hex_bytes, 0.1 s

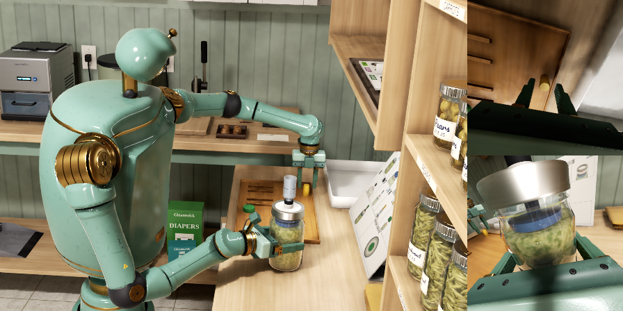R 178 822 1502, 89 10 44, 44 0 -90, 98. L 279 852 1945, 1 100 -1, 100 -1 -4, 40. Base. Camera 901, 1 36 93, 100 -3 0

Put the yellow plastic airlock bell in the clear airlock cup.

80080080080080080033E7FE8077FD800800800B07800800800
